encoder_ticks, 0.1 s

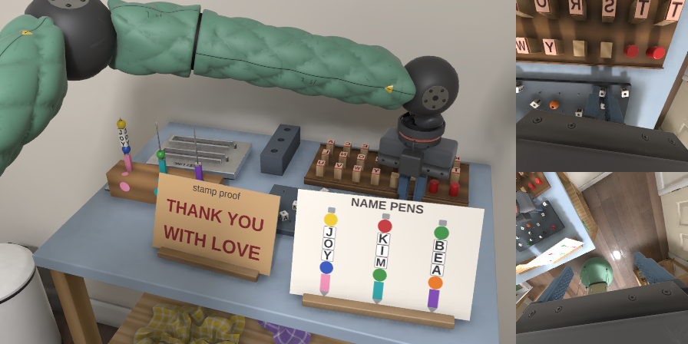R joints 121 50 -96 103 -67 102 -125, 718 -257 327, 0 0 -100, 0 -100 0, 110. L joints 104 19 -111 80 -74 76 -120, 885 -12 29, 0 0 -100, 4 -100 0, 11. Torso joints 486. Camera 154 -184 553, 71 46 -54, 52 -85 -3
3422,2613,952,3222,1285,3207,624,110,3234,2260,787,2962,1207,2917,679,11,486

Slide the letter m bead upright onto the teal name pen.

3422,2613,952,3223,1285,3207,624,110,3242,2260,779,2964,1216,2914,677,0,486
